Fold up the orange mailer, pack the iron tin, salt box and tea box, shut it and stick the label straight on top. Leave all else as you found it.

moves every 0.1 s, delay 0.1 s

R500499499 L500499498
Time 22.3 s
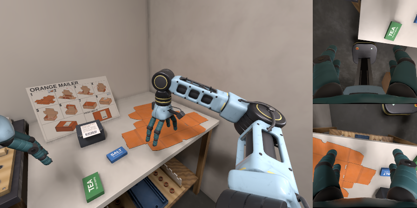C525 R506585363500600500433500426112t519434631i519566631m481566631r481434631e572552331 L421562298500600500567500574111t519566631i519434631m481434631r481566631e415521222 E452525

R500497499 L500497498
R500492499e499492500 L500492498e501493501
R500484498e500484500 L500484499e500485501
R500475498e500475500 L501476499e500476502
R500467498e499469500 L501468498e501471502
R500464499e498467500 L500465498e502470502
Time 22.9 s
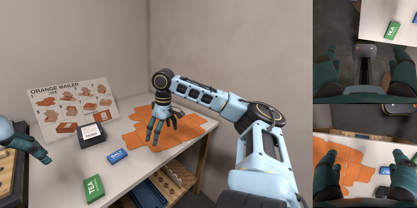C525 R506585363500600500433500426112t519434631i519566631m481566631r481434631e572552330 L421562298500600500567500574111t519566631i519434631m481434631r481566631e415521222 E452525

R500464499e498468500 L500464498e503470502
R500467499e499470500 L500468499e502472502
R500470498e499471500 L500470499e501472502
R501471498e500470500 L500471498e500472501
R501471498e500470500 L500471498e500472501
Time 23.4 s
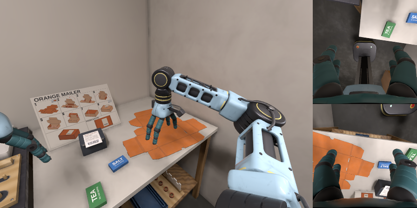C525 R506583363500600500433500426112t519434631i519566631m481566631r481434631e571551331 L422561298500600500567500574111t519566631i519434631m481434631r481566631e416521223 E452525

R500470498e500470500 L500471498e500472501
R500471498e499471500 L500472498e500472501
R500473499e500472500 L500474498e499473501
R500479499e500476500 L500480498e498475501
Re501485500 L500487499
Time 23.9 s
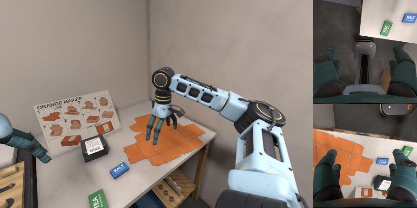C525 R506583363500600500433500426112t519434631i519566631m481566631r481434631e571551331 L421561298500600500567500574111t519566631i519434631m481434631r481566631e416521223 E452525

hold
hold
hold
L501499498
hold
hold
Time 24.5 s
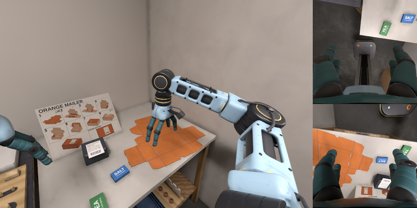C525 R506585363500600500433500426112t519434631i519566631m481566631r481434631e572552330 L421563298500600500567500574111t519566631i519434631m481434631r481566631e415521222 E452525

B501499497
B505495489
B512490477
B518484464
B523479452
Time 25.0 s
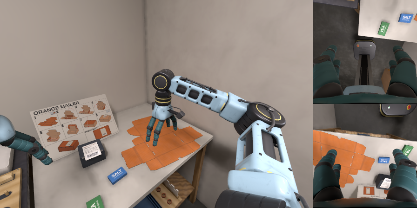C525 R506584363500600500433500426112t519434631i519566631m481566631r481434631e572552332 L422562298500600500567500574111t519566631i519434631m481434631r481566631e415522224 E452525

B527474441
B531470433
B534466427
B536464423
B536463420
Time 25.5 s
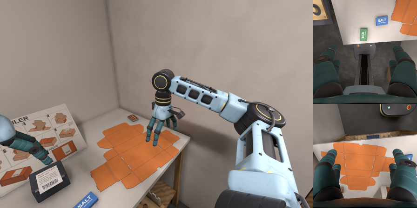C525 R506585363500600500433500426112t519434631i519566631m481566631r481434631e572552331 L422563298500600500567500574111t519566631i519434631m481434631r481566631e416522223 E452525

B536464420
B535465422
B534467427
B531470433
B527474442
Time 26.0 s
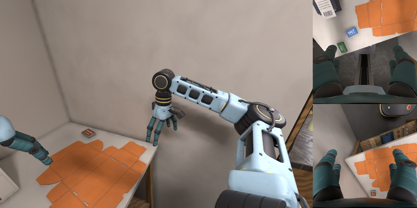C525 R506585362500600500433500426112t519434631i519566631m481566631r481434631e572552330 L422562298500600500567500574111t519566631i519434631m481434631r481566631e416521222 E452525

B523478452
B518483463
B512489475
L499499496 B505495488
hold
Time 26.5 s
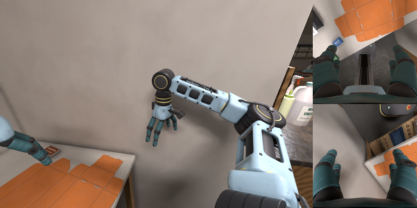C525 R506585362500600500433500426112t519434631i519566631m481566631r481434631e572552329 L422562297500600499567500574111t519566631i519434631m481434631r481566631e415521221 E452525

hold
hold
hold
hold
hold
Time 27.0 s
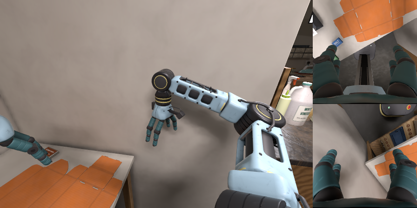C525 R506585363500600500433500426112t519434631i519566631m481566631r481434631e572552331 L421562298500600500567500574111t519566631i519434631m481434631r481566631e415521223 E452525

hold
hold
hold
hold
E501500
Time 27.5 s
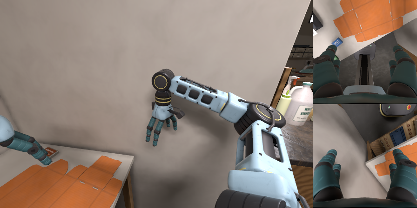C525 R506585363500600500433500426112t519434631i519566631m481566631r481434631e572552331 L421562298500600500567500574111t519566631i519434631m481434631r481566631e415521223 E452525

E514508
E541523
E576542
E606559
E622568
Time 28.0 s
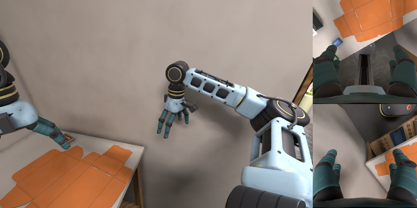C529 R524583361500600500424500435112t519434631i519566631m481566631r481434631e585550321 L431561308500600500576500565111t519566631i519434631m481434631r481566631e415520234 E459529

E620567
E600555
E565536
hold
hold
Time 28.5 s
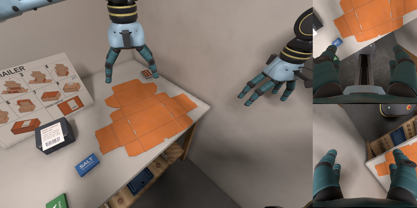C547 R591576330500600500401500486112t519434631i519566631m481566631r481434631e621544263 L485554334500600500599500514111t519566631i519434631m481434631r481566631e432513280 E492547

hold
hold
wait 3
L501501498500501499500
L506505497499504496500
L515511495497508490500
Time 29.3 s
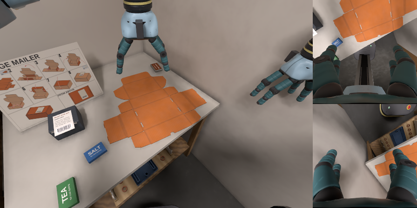C549 R596576326500600500400500490112t519434631i519566631m481566631r481434631e623543258 L490553335500600500600500510111t519566631i519434631m481434631r481566631e434512283 E494548

L526518492494513483500e495513509
L537523488492518476500e493519511
L548525484492521468500e491524514
L558523479491523460500e488532516
L565516475492522452500e484538517
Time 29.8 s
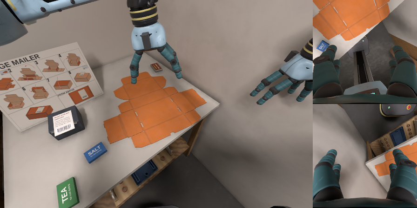C549 R596576326500600500400500490112t519434631i519566631m481566631r481434631e623543258 L501560332521597490597478493111t519566631i519434631m481434631r481566631e432518287 E494548

L568507474493519445500e482545517
L567494476494513438500e478552515
L561482484495504434500e477559513
L550471498496491434500e477562510
L534459517495477440500e474557503
